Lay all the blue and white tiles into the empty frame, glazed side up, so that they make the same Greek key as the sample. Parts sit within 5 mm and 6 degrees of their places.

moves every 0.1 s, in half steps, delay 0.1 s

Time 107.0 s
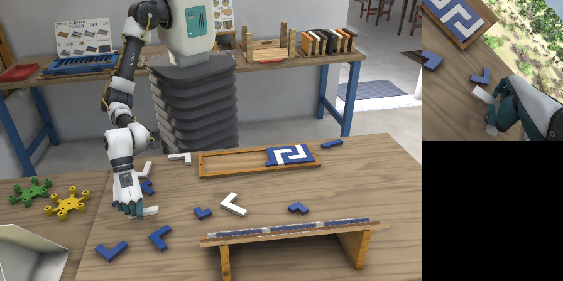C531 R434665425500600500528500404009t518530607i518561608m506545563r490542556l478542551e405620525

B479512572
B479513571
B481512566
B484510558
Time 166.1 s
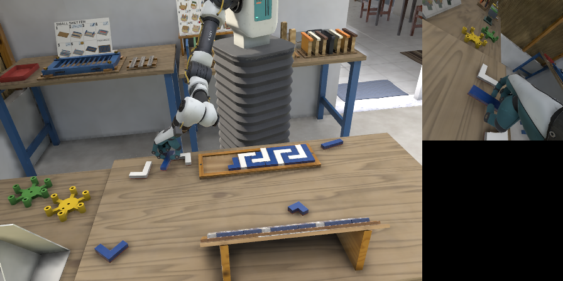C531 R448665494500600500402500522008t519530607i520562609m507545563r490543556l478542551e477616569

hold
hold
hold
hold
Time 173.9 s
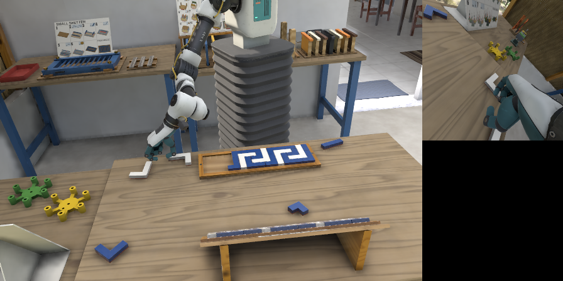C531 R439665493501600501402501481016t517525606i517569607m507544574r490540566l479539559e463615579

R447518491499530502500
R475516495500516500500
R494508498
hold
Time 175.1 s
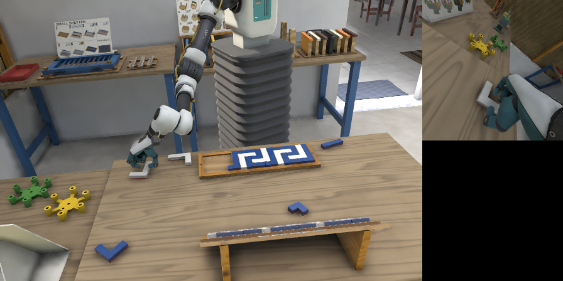C531 R426671491500600500400500507016t517525606i517569607m507544574r490540566l479539559e469611568

R502518501
R500510500
R502506501
hold
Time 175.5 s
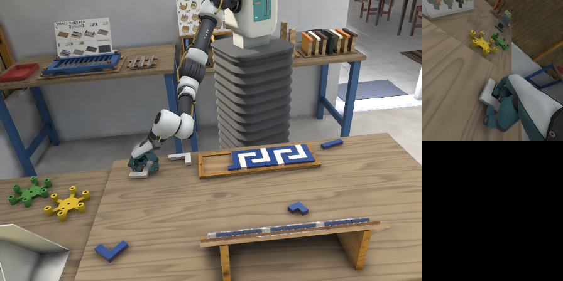C531 R426675491500600500400500507016t517525606i517569607m507544574r490540566l479539559e471611567

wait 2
Rt500505500i500495500
hold
Ri500495500
Ri501495500
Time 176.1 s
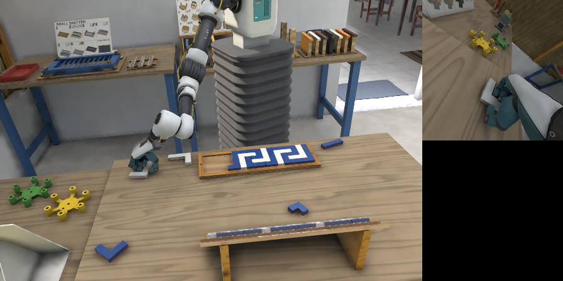C531 R426676491500600500400500507010t517529606i517565608m507544574r490540566l479539559e472611567

Rt499497500i500498500
Rt500501498i501497498r500500499l500500499
R502500501t501507497i501493496m500500497r500500497l500500497
Rt502511496i502491495
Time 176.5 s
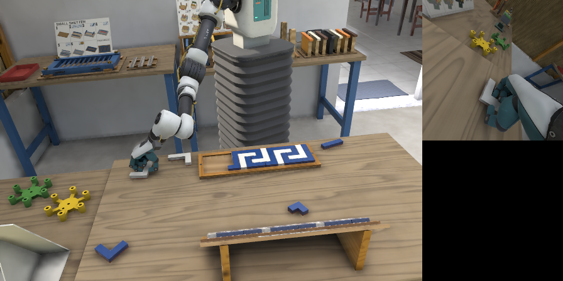C531 R426676491500600500400500507010t517528606i518563608m507544574r490540566l479539559e472611567

R502488501t501510496m500500497r500500497l501500497
R502470501t501512495i502489495m500500497r500500497
R516456503i502488495m500500497r500500497l501501498
R541452504500498500500m500500497r500500497l500500498
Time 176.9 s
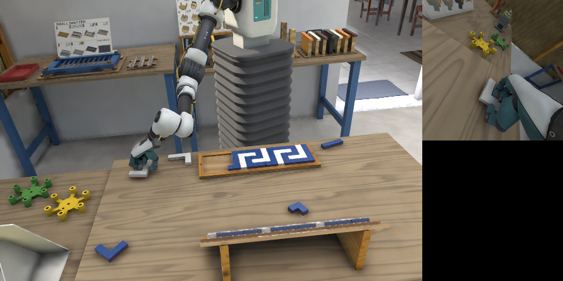C531 R426673491500600500400500507008t518530606i518562608m507544570r490540562l479539556e470611568

R576464507500496500500
R606478509500494500500m500500497r500501497l500500498
R624490509501494498500
R630494508501494498500i501488493m500500497l500501498
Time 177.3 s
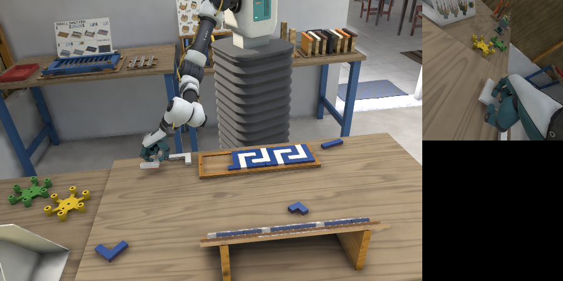C531 R437665492500600500400500505007t518530607i519562608m507544567r491540559l479540554e471615572

R630496508500494500500m500501498r499501499
R628500510500494500500
R628502510500494500500
R628504507500494500500m500501499r500501499l500501499
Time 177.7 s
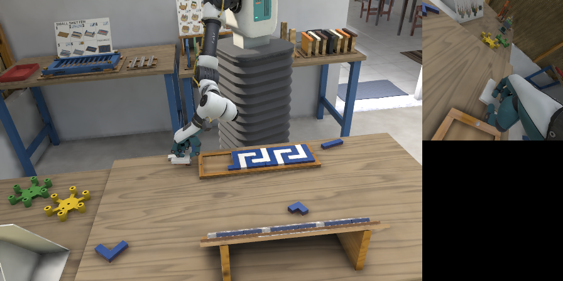C531 R465664493500600500400500500008t518530607i518562608m507544564r490541557l479541552e487622574

R621506509500494500500
R608508509500494500500
R584512506
R557518504500498500500
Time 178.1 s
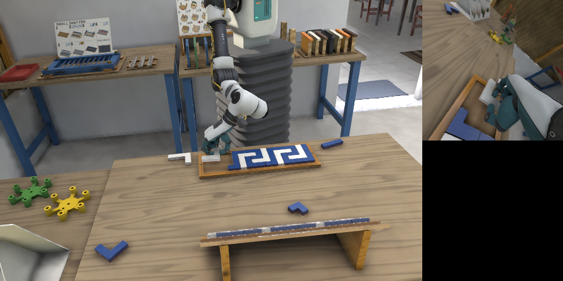C531 R494665495499600500400499495008t518530607i518562608m507545563r490542556l478542551e506625576

R530516502
R511508502
R503502503
hold
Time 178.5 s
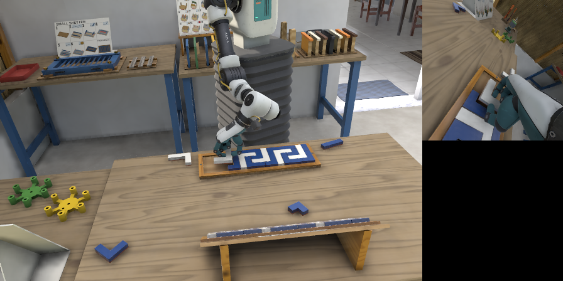C531 R502668495499600500400499494008t518530607i518562608m507545563r490542556l478542551e513624576

hold
hold
R500500503498496499500
R500502503493492496500
R500502503491492498500
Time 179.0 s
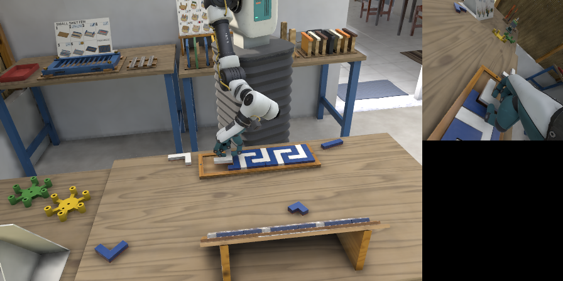C531 R502668496500600499400500492008t518530607i518562608m507545563r490542556l478542551e512625577

hold
R502502501
R502506501
R502510501
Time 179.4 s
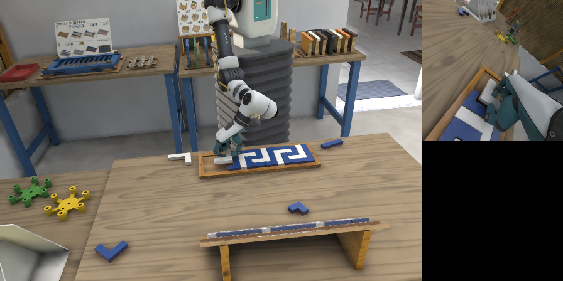C531 R502668496501600496401501490008t518530607i518562608m507545563r490542556l478542551e511626579

R502510501
R502508501
R503506500
R503506500
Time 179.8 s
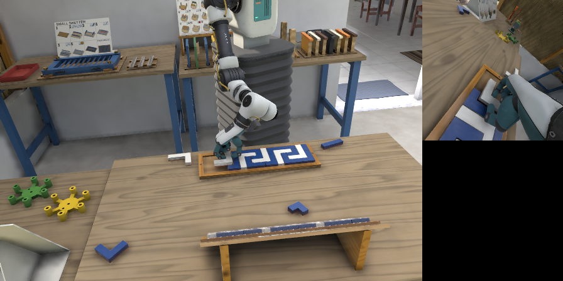C531 R502670495501600496401501490008t518530607i518562608m507545562r490542556l478542551e511626579

R500508500
R503508500
R507504501
R509500502
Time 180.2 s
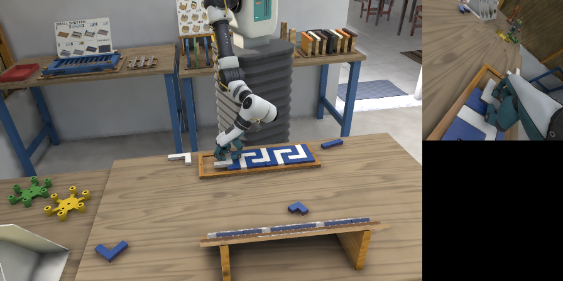C531 R502672495501600496401501490008t518530607i518562608m507545563r490542556l478542551e511626579

hold
R502500501
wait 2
Rt500506497i501493497
Rt499500500i500499500
